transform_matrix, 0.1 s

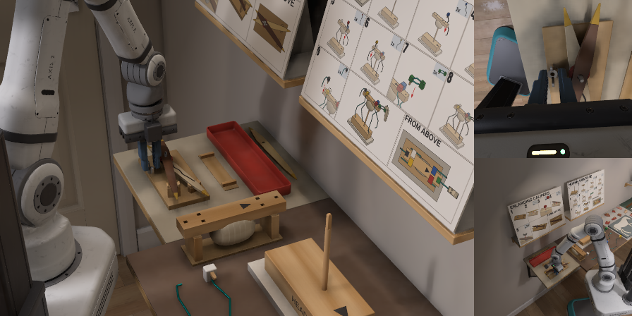R 393 -140 895, -1 1 -100, 50 -86 -1, 15. Base. Camera -977 -483 1802, 84 10 -54, 11 -99 -1
matrix: 0.863 0.504 -0.010 0.393 0.504 -0.863 0.006 -0.140 -0.006 -0.010 -1.000 0.895; gripper: 0.015
base: 0.000 0.000 0.000

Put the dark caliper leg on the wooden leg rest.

matrix: 0.863 0.504 -0.010 0.393 0.504 -0.863 0.006 -0.140 -0.006 -0.010 -1.000 0.902
